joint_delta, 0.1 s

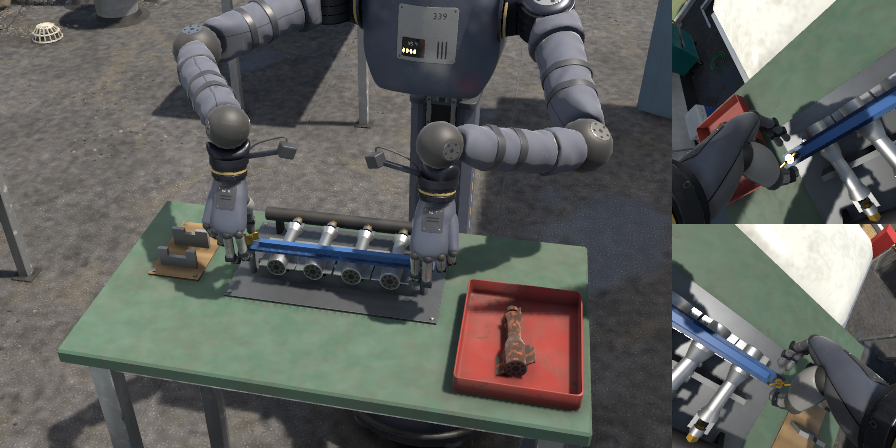R joints 84 36 -87 76 78 -77 34, 615 -202 76, -40 -4 -92, 91 10 -40, 40, tips 15 19 124, 24 74 125, 6 74 125, -10 40 65, -21 39 59. L joints 64 23 -56 83 51 -100 52, 585 116 76, -40 -4 -92, -91 -11 40, 40, tips 14 -19 125, 23 -74 126, 6 -74 126, -10 -40 65, -22 -39 59. Torso joints 701. Base. Camera 1621 340 908, -77 -28 -58, -32 95 -3

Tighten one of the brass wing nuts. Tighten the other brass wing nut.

R502482500471507489497499t500500499i500500500m500500500r500500501l501500499 L506497503474511504474499t500500500i500500500m500499500r500500501l500500501 B500500500
